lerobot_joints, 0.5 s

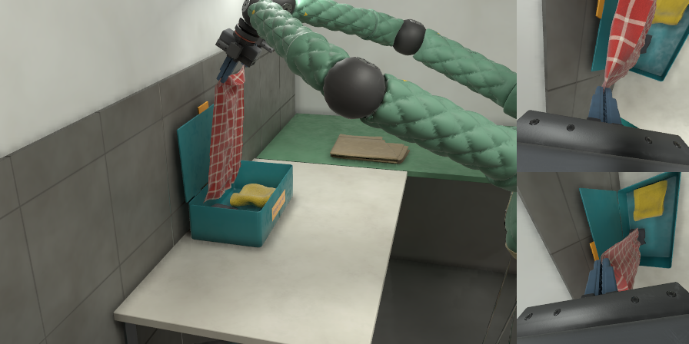R joints 112 16 -86 71 -97 83 -45, 970 52 507, 52 10 -85, -83 -16 -53, 2. L joints 125 40 -105 86 89 -81 -35, 929 263 507, 52 10 -85, -84 -15 -53, 2. Torso joints 598. Base. Camera 92 1622 855, 44 -82 -37, -88 -47 -3
{"right_j1.pos": 111.8, "right_j2.pos": 16.1, "right_j3.pos": -86.1, "right_j4.pos": 70.9, "right_j5.pos": -96.6, "right_j6.pos": 83.0, "right_j7.pos": -44.8, "right_grip.pos": 2, "left_j1.pos": 125.1, "left_j2.pos": 39.8, "left_j3.pos": -105.2, "left_j4.pos": 85.9, "left_j5.pos": 89.5, "left_j6.pos": -81.1, "left_j7.pos": -35.0, "left_grip.pos": 2, "t1.pos": 597.9, "forward.pos": 0.0, "left.pos": 0.0, "turn_left.pos": 0.0}

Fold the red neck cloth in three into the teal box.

{"right_j1.pos": 111.8, "right_j2.pos": 16.1, "right_j3.pos": -86.1, "right_j4.pos": 70.9, "right_j5.pos": -96.6, "right_j6.pos": 83.0, "right_j7.pos": -44.7, "right_grip.pos": 0, "left_j1.pos": 125.2, "left_j2.pos": 39.8, "left_j3.pos": -105.2, "left_j4.pos": 86.0, "left_j5.pos": 89.4, "left_j6.pos": -81.1, "left_j7.pos": -34.9, "left_grip.pos": 0, "t1.pos": 597.9, "forward.pos": -0.1, "left.pos": 0.0, "turn_left.pos": 0.0}
